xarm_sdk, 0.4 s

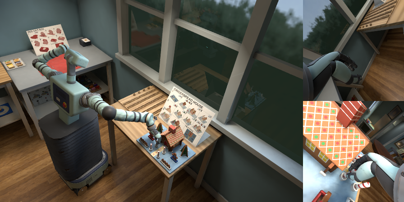R 256 -730 70, 4 -1 -100, -14 -99 0, 6, tips 13 30 105, 18 48 106, 3 49 106. L 336 329 220, 0 0 -100, -88 48 0, 22, tips 12 -22 105, 18 -57 105, 4 -57 105. Base. Camera -579 -1328 1297, 60 49 -64, 66 -75 5
right.set_servo_cartesian([256.1, -730.4, 69.9, 179.8, -2.1, -8.2])
right.set_gripper_position(61)
right.move_thumb(13.3, 30.1, 105.1)
right.move_index(17.7, 48.4, 105.5)
right.move_middle(2.5, 48.5, 105.6)
left.set_servo_cartesian([336.2, 329.0, 219.9, 179.8, 0.0, -118.6])
left.set_gripper_position(229)
left.move_thumb(12.5, -22.3, 104.5)
left.move_index(17.6, -56.6, 105.2)
left.move_middle(3.5, -56.6, 105.2)
base.move(0.0, 0.0, 0.0)

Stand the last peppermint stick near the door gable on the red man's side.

right.set_servo_cartesian([255.5, -731.0, 92.7, 179.9, -2.1, -8.1])
right.set_gripper_position(160)
right.move_thumb(13.5, 23.7, 105.2)
right.move_index(17.3, 55.7, 105.4)
right.move_middle(2.5, 54.9, 105.5)
left.set_servo_cartesian([336.2, 328.7, 220.1, 179.8, 0.0, -118.6])
left.set_gripper_position(228)
left.move_thumb(12.7, -22.4, 104.2)
left.move_index(17.6, -57.3, 105.4)
left.move_middle(3.5, -56.9, 104.8)
base.move(0.0, 0.1, 0.0)
